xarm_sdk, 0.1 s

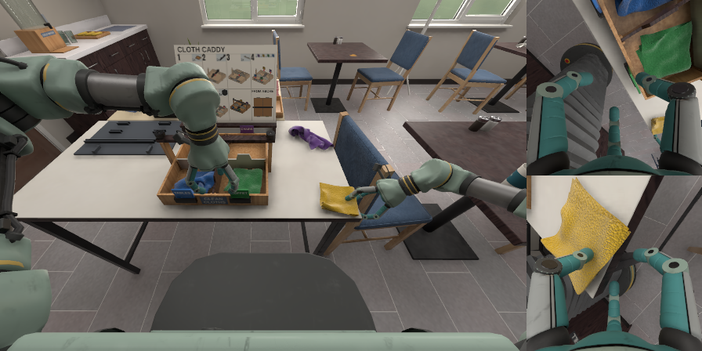R 457 -335 -13, 9 65 -75, -11 -74 -66, 65, tips 0 -42 147, 34 20 147, -34 20 146. L 408 121 164, 0 0 -100, 100 1 0, 70, tips 0 43 146, 37 -21 146, -37 -21 147. Base. Head 0 48. Camera 104 -2 535, 67 0 -75, 0 -100 0
right.set_servo_cartesian([457.1, -335.4, -12.6, -138.8, 0.0, -8.1])
right.set_gripper_position(386)
right.move_thumb(0.0, -41.9, 146.7)
right.move_index(34.2, 19.6, 146.9)
right.move_middle(-34.3, 19.6, 146.4)
left.set_servo_cartesian([408.3, 120.8, 163.9, -179.9, 0.0, 90.3])
left.set_gripper_position(416)
left.move_thumb(0.0, 42.9, 146.4)
left.move_index(37.1, -21.4, 146.3)
left.move_middle(-36.9, -21.2, 146.6)
base.move(0.0, 0.0, 0.0)
head.move(0.0, 48.0)

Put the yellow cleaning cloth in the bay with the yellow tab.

right.set_servo_cartesian([457.1, -336.4, -10.3, -138.8, 0.0, -8.1])
right.set_gripper_position(341)
right.move_thumb(0.0, -36.9, 146.7)
right.move_index(31.2, 18.2, 146.7)
right.move_middle(-31.1, 18.0, 146.4)
left.set_servo_cartesian([408.3, 120.9, 163.9, -179.9, 0.0, 90.3])
left.move_thumb(0.0, 43.2, 146.5)
left.move_index(37.5, -21.4, 146.3)
left.move_middle(-37.0, -21.2, 146.7)
base.move(0.0, -0.1, 0.0)
